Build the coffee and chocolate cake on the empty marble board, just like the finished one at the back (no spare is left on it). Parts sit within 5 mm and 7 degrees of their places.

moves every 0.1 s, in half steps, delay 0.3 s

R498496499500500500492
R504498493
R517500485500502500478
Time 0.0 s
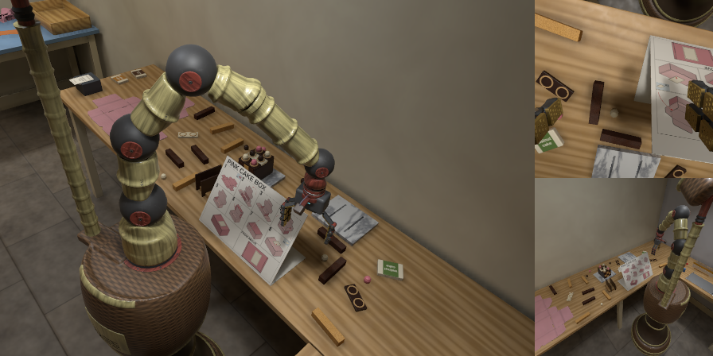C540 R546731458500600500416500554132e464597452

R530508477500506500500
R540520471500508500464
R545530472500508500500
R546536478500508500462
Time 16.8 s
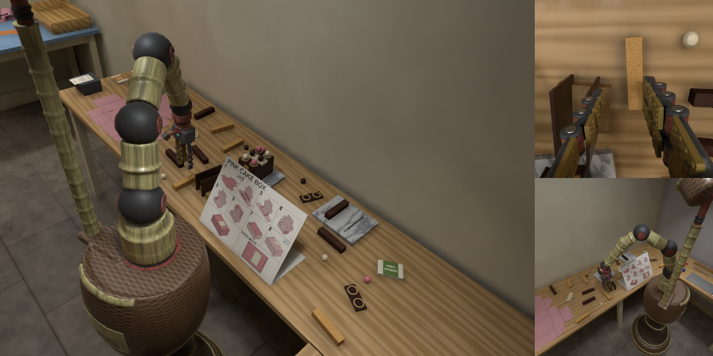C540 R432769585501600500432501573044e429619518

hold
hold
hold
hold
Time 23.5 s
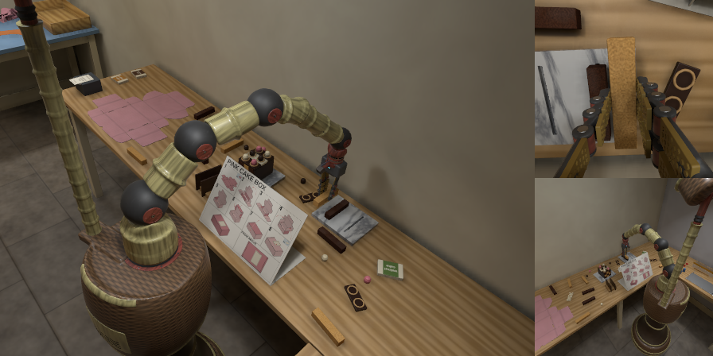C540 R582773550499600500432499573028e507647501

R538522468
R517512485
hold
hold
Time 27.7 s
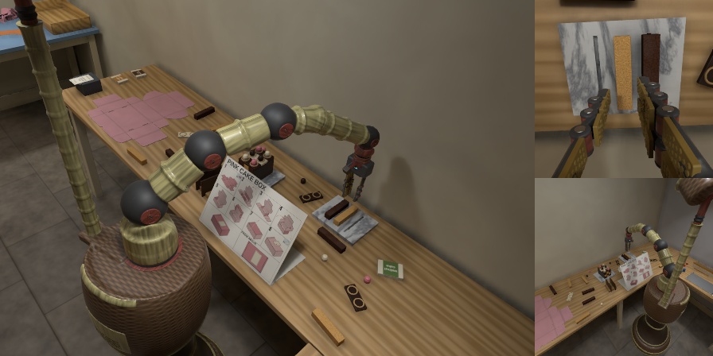C540 R604761541500600500433500574032e517655495

hold
hold
hold
B500502500
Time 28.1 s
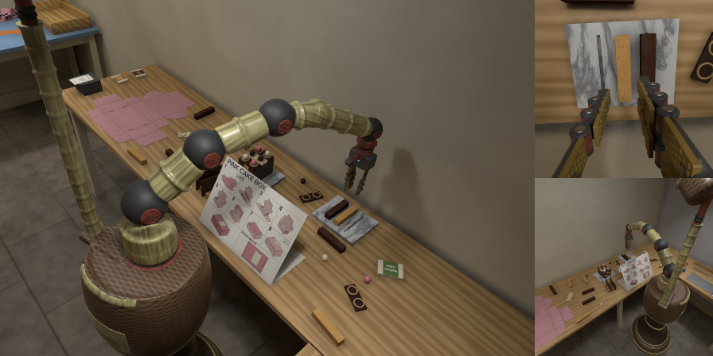C540 R605755541500600500433500574032e516651495

B502506500
B504513500
B507521500
B509530499
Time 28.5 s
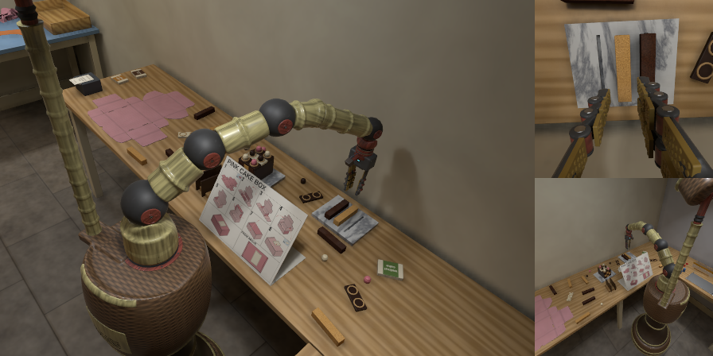C540 R605755541500600500433500574032e515651495

B511537499
B513543499
B515549500
B517555500
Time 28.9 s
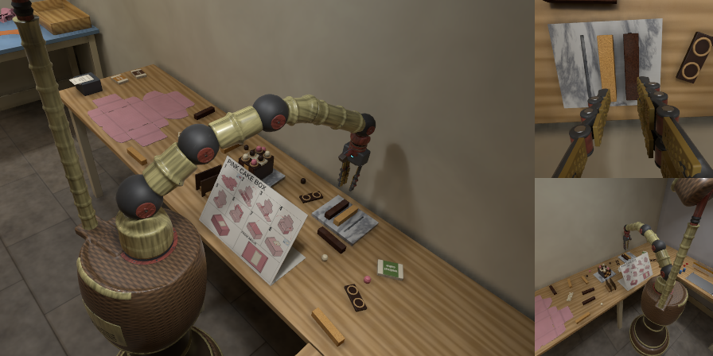C540 R598755548500600500433500574032e510651501

B518560499
B519564499
B520568499
B522571500
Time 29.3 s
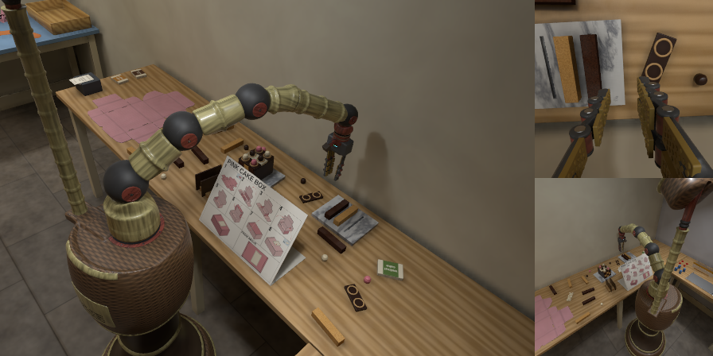C540 R585755564500600500433500574032e497651516

B522573499
B522574499
B522574499
B523574499
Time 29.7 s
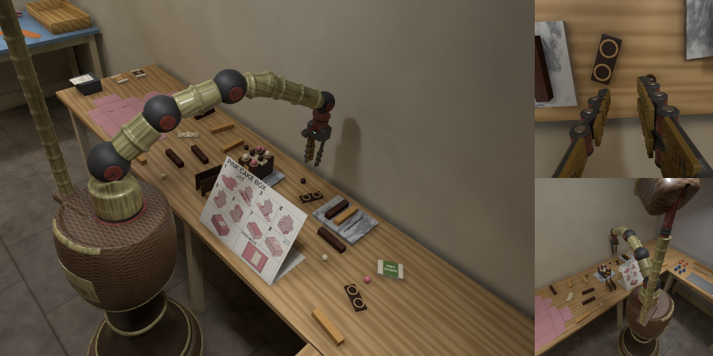C540 R566755586500600500433500574032e479651537

B523573499
B522571499
B520568500
B519565500
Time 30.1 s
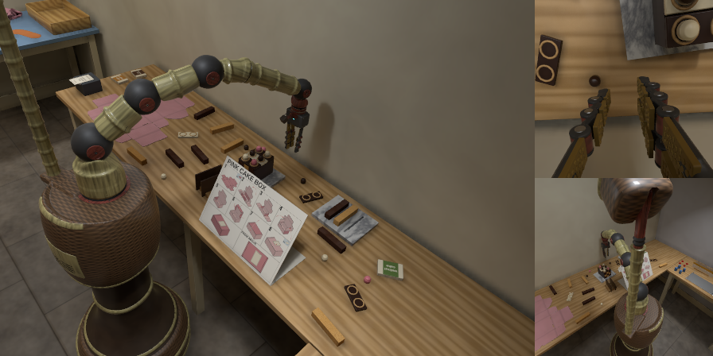C540 R549755606500600500433500575032e459651561

B518560499
B517555499
B515550499
B513544499
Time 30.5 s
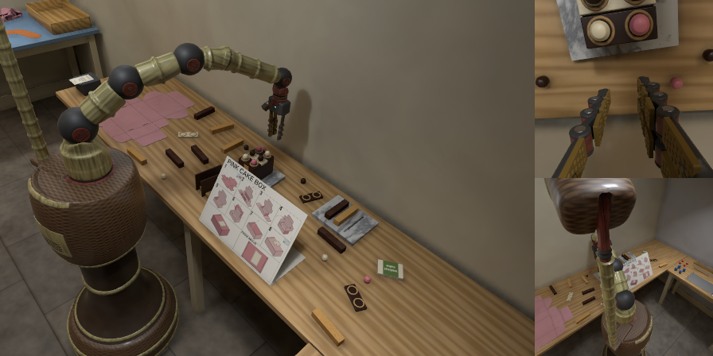C540 R528755630500600500433500575032e441651583

B511537499
B509529500
B507522500
B504515500
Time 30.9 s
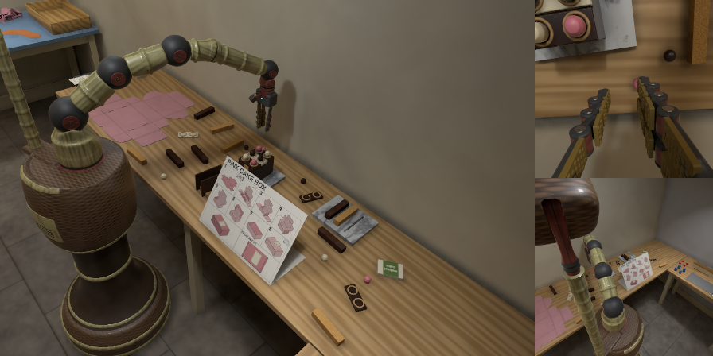C540 R517755644500600500434500575032e427651599

B502508500
hold
hold
hold
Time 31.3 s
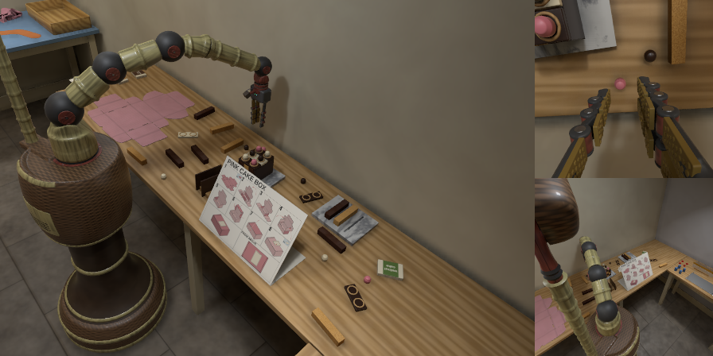C540 R510755652500600500434500575032e421651607

hold
hold
hold
hold
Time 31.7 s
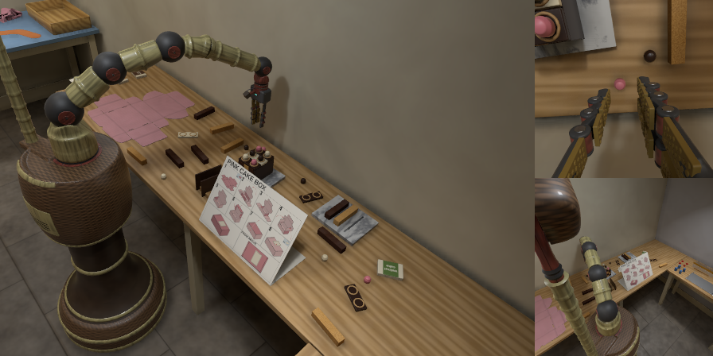C540 R510755652500600500434500575032e420651608

hold
R479498515
R457500537500498500503
R436506559
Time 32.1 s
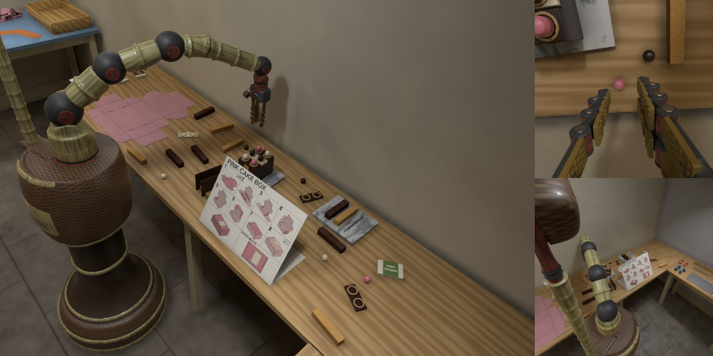C540 R510755652500600500434500575032e420651608

R424514570500496500504
R420520577
R418522576500496500506
R420520577
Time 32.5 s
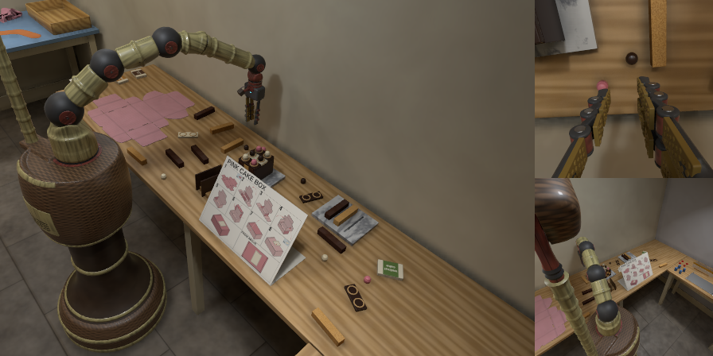C540 R502756661500600500433500574032e417648611

R418520576500498500507
R417520578500498500500
R417520578502496501507
R418522576502496501500
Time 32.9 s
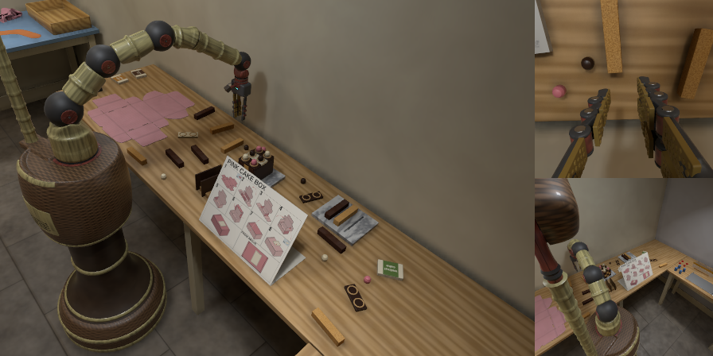C540 R488761675500600500431500573032e409646619

R418522576
R420522577501496498500
R420520577501496498503
R420520577
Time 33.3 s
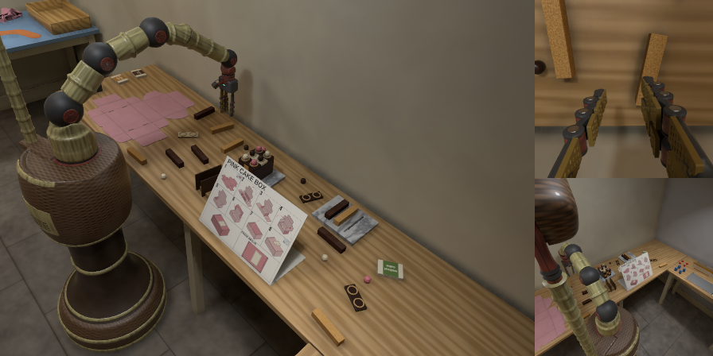C540 R470766692500600500430500571041e402647628

R420520577502498501500
R420522577502496501500
R419524574
R423522572502496501500
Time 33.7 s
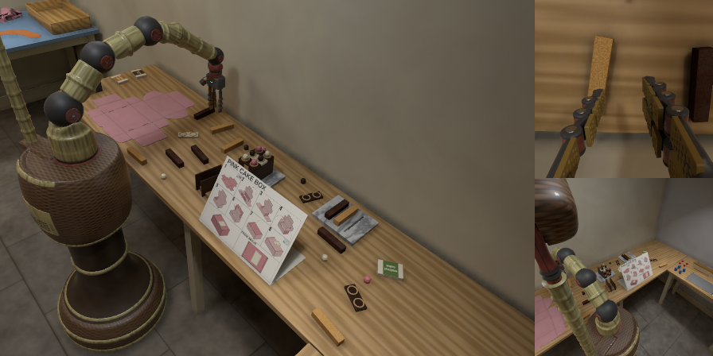C540 R454771709501600500429501570044e395650637

R429522566
R444518554
R460516536500498500500
R480506516
